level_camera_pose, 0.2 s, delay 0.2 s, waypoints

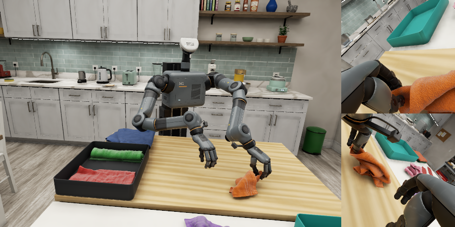R 190 500 909, 4 100 -6, 51 -7 -86, 49, tips 17 14 123, 27 80 124, 6 80 125, -16 80 121. L 441 551 890, 6 100 -5, -79 8 61, 2, tips 17 -41 121, 25 -60 124, 6 -60 124, -13 -56 121. Base. Camera 1388, 1 28 96, 100 -3 0
R547625477504600494551493414049t500500500i500500500m500500500r500500500 L610638473506600495421508561002t500500500i500500500m500500500r500500500 B500500500

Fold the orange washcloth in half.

R547625477504600494552493415050 L611626478508599493424511564001t501489496i499509497m500505498 B500500499
